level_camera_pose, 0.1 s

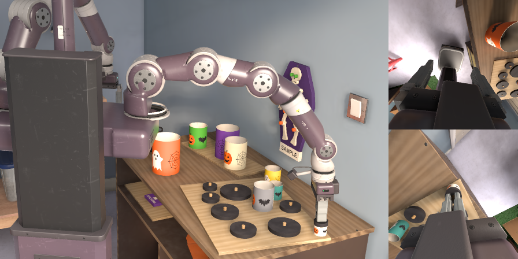R 407 739 1358, 8 100 -1, -4 0 -100, 9. L -305 533 1742, 0 100 0, 100 0 -8, 94. Base. Camera 807, 1 33 94, 100 -3 0
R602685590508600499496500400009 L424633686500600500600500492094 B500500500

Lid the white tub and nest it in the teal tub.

R602685589500600500496500400000
